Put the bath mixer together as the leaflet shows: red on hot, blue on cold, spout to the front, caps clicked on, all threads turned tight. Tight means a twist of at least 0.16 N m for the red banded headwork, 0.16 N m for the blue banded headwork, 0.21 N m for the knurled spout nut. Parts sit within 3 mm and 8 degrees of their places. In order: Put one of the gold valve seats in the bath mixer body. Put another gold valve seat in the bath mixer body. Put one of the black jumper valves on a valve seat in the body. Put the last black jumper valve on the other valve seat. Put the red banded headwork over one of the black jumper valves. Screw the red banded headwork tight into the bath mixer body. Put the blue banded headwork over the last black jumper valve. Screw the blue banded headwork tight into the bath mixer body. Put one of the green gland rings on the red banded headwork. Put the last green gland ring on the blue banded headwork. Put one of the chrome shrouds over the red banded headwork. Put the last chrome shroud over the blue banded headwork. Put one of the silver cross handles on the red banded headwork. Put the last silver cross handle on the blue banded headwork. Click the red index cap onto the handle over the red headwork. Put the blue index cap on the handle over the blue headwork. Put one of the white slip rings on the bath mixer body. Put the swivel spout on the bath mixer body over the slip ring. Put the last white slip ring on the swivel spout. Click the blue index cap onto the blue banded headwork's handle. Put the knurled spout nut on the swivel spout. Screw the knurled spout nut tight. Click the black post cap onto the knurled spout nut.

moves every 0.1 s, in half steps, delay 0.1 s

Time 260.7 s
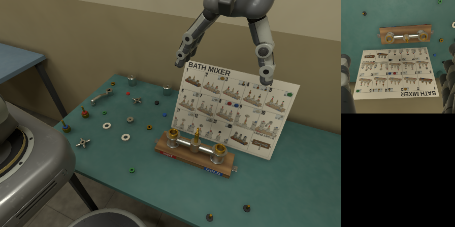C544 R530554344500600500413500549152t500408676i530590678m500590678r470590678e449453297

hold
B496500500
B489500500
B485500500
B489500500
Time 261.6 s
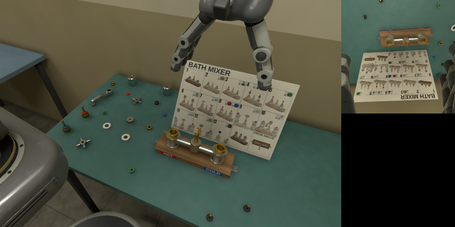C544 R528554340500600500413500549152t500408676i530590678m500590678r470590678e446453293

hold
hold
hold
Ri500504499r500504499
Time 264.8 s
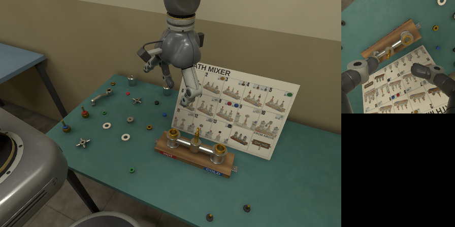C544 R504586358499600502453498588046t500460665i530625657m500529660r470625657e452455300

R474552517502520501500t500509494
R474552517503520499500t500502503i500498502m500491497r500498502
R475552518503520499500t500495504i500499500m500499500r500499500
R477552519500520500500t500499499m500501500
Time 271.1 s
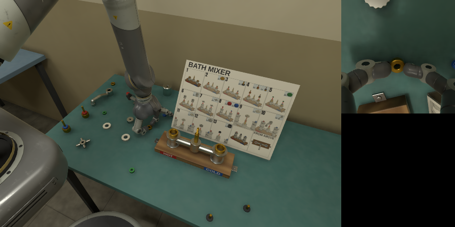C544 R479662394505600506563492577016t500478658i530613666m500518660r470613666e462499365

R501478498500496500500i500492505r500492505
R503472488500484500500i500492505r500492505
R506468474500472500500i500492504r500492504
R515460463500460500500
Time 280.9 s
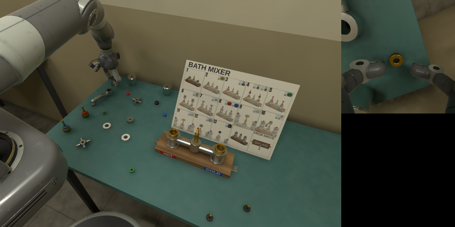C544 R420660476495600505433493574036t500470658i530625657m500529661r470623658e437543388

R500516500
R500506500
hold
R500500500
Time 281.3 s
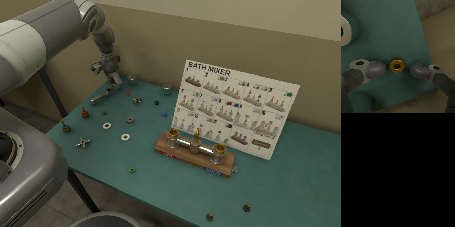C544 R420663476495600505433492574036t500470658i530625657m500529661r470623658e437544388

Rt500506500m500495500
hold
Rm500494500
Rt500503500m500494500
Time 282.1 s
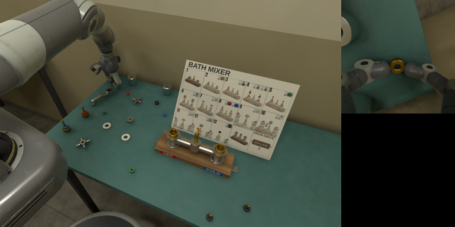C544 R420663476495600506433492574019t500476659i530625657m500519661r470623658e437544388

Rt500501498i500498501m500496497r500501499
Rt500502498i500496504m500495497r500498502
Rt500503498i500493506m500494497r500496503
Rt500503499i500492506r500496503
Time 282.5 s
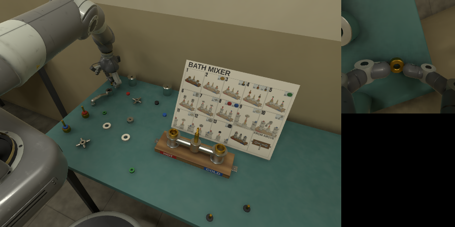C544 R420663476495600506433492574017t500476657i530621660m500517659r470621661e437544388

Rr500497503
Ri500495504
Ri500496503
hold
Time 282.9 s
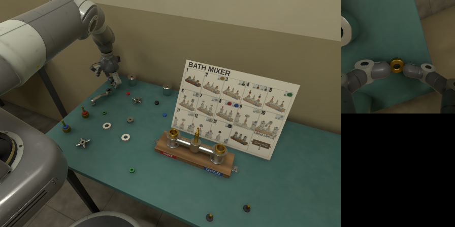C544 R420663476495600506433492574017t500477657i530614665m500517660r470617664e437544388

R500496500i500497502r500499501
R500488500
R500480500t500504499i500498501m500495498
R501474496500502500500i500496502m500494498
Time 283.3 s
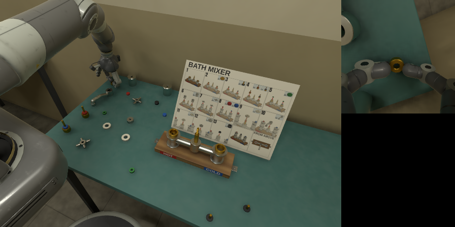C544 R420661476495600506433492574017t500477658i530611667m500517660r470616664e437542388

R505464483500506500500t500505498i500495503m500493497r500498502
R509456467500512500500t500505498i500494504m500492497r500497502
R515452446500520500500t500506497i500494504m500491496r500496503
R522454425500524500500t500507497i500493504m500491496r500496503
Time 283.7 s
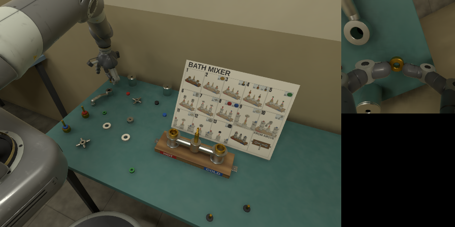C544 R422652469496600507441492580016t500477658i530605671m500516660r470613667e442527385

R528460414500528500500i500494503m500490495r500494504e539404462
R529464412497532501500i500495502r500496502
R533468412497532501500i500495502r500498501
R537468414497530501500i500496502r500496502
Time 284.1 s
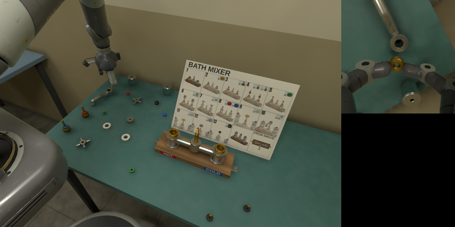C544 R429644450497600508461491592016t500477658i530598675m500516660r470608670e449506376

R539470414497532501500r500493504
R541472415497532501500
R543472416498532499500i500499501r500494503
R546472417498532499500
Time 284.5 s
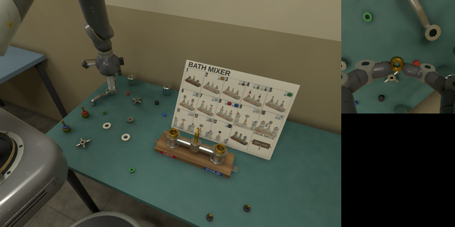C544 R436638433498600509482491598015t500477658i530595676m500516660r470602673e451494368

R548472418497530501500i500499500r500497501
R551474421497532501500r500496501
R553474422498532499500
R555474423498530499500r500497501
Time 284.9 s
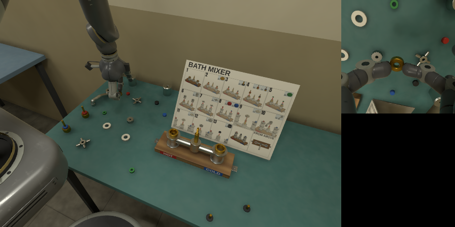C544 R448632415501600509507491599015t500477658i530594676m500516660r470597675e452481357

R557474424497532501500
R560476427497532501500
R563476429498530499500
R565476429498530499500
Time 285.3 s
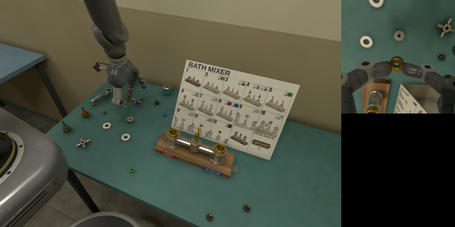C544 R461626398502600508531492595015t500477658i530594676m500516660r470595676e454472345

R566476432500532500500
R569478435500532500500
R573480437497530501500
R574480439497530501500
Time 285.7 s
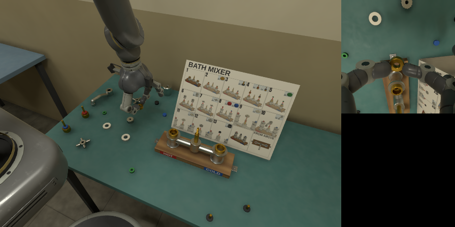C544 R476621382504600507553492584015t500477658i530594676m500516660r470595676e456466333

R578480441500530500500
R579482443500530500500e522492457
R582486447498530499500e524498462
R585488450498530499500e523502470
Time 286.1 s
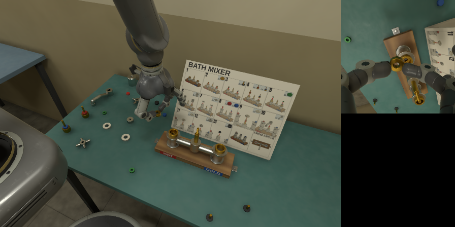C544 R496616368506600506573492567015t500477658i530594676m500516660r470595676e462464321

R587490455498528499500
R589494456500528500500
R593500462500528500500
R596504465499526497500
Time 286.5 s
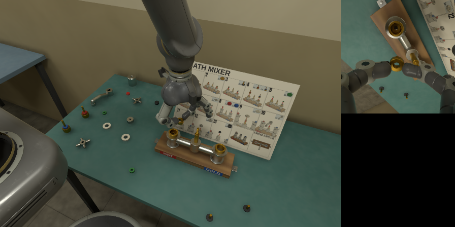C544 R516615358506600504587493550015t500477658i530594676m500516660r470595676e469466316

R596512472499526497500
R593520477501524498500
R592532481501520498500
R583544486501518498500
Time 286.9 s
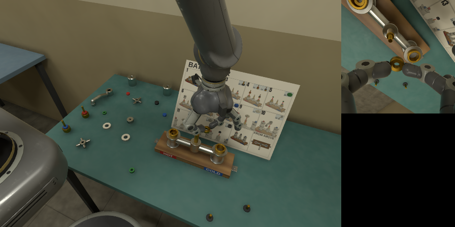C544 R537620352507600503594492533015t500477658i530594676m500516660r470595676e480474316

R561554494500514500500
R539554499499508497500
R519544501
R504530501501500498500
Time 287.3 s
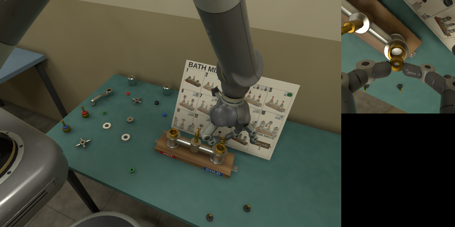C544 R547631351507600501596493526007t500481657i530594676m500511657r470595676e489484319

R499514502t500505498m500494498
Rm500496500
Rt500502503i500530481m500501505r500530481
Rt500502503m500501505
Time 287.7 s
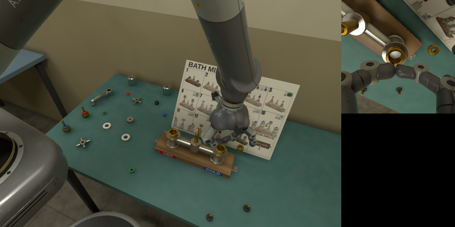C544 R547633351508600502596492526000t500484655i530595676m500506656r470595676e490486320

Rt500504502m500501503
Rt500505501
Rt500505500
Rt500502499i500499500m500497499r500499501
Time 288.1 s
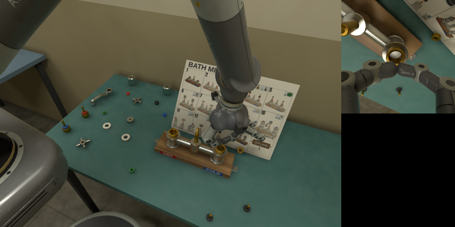C544 R547633352508600502596492526000t500488659i530624658m500508660r470624657e490485320

Rt500501498i500495505m500496498r500496504
R502496501502502501500t500500498i500495504m500497498
R503488503504506501500t500494500i500499501m500506499r500498501
R505484509508512501500t500487500i500503497m500516500r500503497
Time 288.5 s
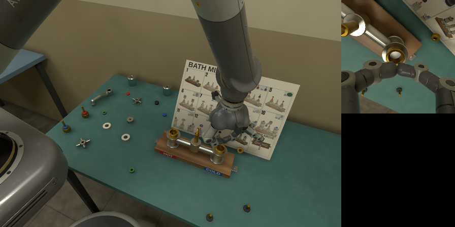C544 R547632352507600503597492524000t500486658i530619661m500508660r470619662e490485319

R513486516516524502500t500484501i500505496m500519500
R523496522523538501500t500487501r500508493
R534510522530546499500i500502498r500505496
R542524524534548496500t500497500r500505496
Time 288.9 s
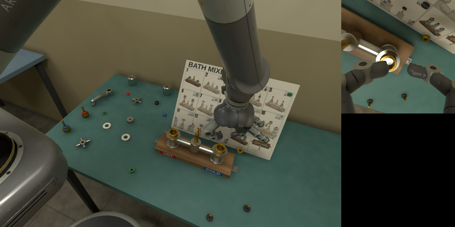C544 R552631357510598517600491496031t500472659i530624657m500526660r470623658e493486312

R551534518533548494500t500499499r500501499
R556542516529544492500
R563552515526540489500r500501499
R558558512521530491500
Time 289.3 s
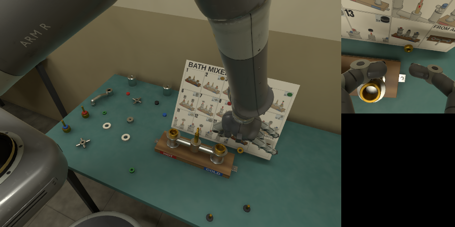C544 R563638361521593531593490465032t500471658i530625657m500527660r470623659e499493306

R546562510514518493500
R530556510507510494500
R513542505
R503526503
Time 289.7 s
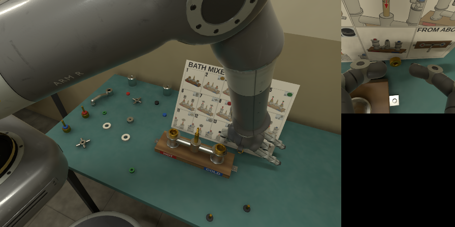C544 R572651363529589535588490453033t500471658i530625657m500527660r470623659e508507303

R500510500
hold
hold
hold
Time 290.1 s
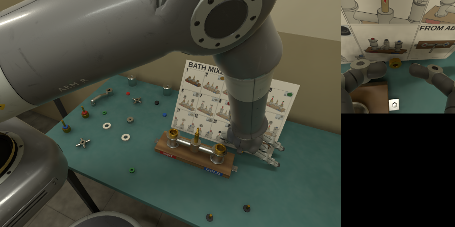C544 R573653363530589535587490453033t500471658i530625657m500527660r470623659e509510303

R500506500
R500512500
R500520500
R502524501
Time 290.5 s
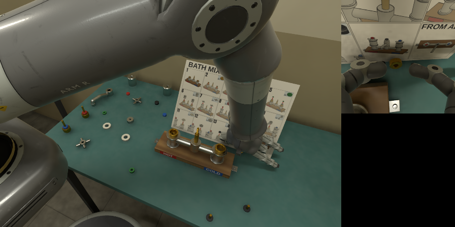C544 R573655363530589535587490453033t500471658i530625657m500527660r470623659e510512303

R502526501502498501500
R502526501
R501520498
R500512500
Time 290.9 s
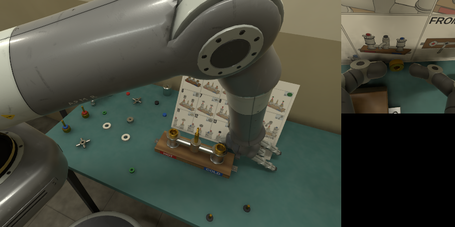C544 R573661363529589536588491453033t500471658i530625657m500527660r470623659e512517302

R500504500
hold
hold
Rt500504500m500496500
Rt500507500m500493500
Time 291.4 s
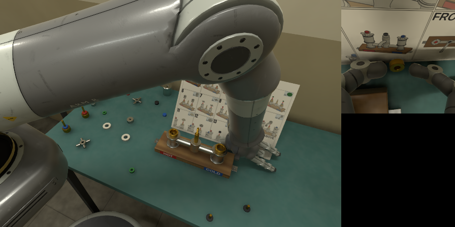C544 R573662363529589536588491453032t500471658i530625657m500527660r470623659e512518302

Rt500502499i500499502m500497499r500501499
Rt500503499i500495504m500495498r500498502
Rt500501500i500500501m500497500r500502498
Rt500502501i500501499m500496501
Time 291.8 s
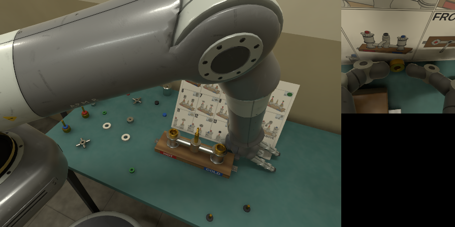C544 R573662363529589536588490453021t500475657i530622659m500520659r470622660e512518302

Rt500503501r500503497
Rt500504501m500497501
Rt500501500m500500501
Rt500501499i500499501m500497499r500502498
